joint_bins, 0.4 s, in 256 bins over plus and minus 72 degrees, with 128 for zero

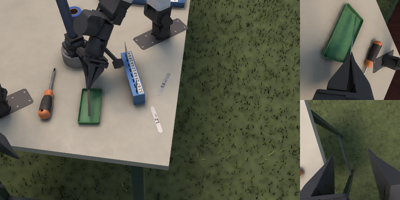R joints -34 -8 124 58 61 108, 346 -349 115, 36 35 -87, 65 -76 -4, 75. L joints 83 -8 146 3 99 -111, 172 -43 52, 23 -60 -76, -26 -80 55, 0. Camera 898 -306 970, -50 34 -80, 55 83 0

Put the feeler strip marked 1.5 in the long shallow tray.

128 128 128 128 128 128 255 128 129 129 125 128 125 0
